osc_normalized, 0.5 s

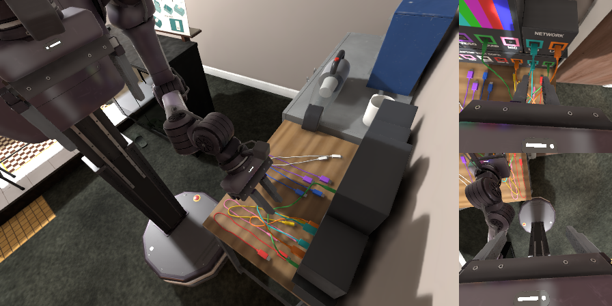R 308 -5 495, 0 0 -100, 0 -100 0, 110. L 512 125 215, 64 1 -77, 2 -100 1, 24. Base. Camera 627 -61 676, -49 41 -77, 77 61 -16

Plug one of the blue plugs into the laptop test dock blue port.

[0.000, 0.000, 0.000, 0.000, 0.000, 0.000, -1.00, -0.446, 0.495, -0.323, 0.000, 0.000, 0.000, 1.00, 0.000, 0.000, 0.000]
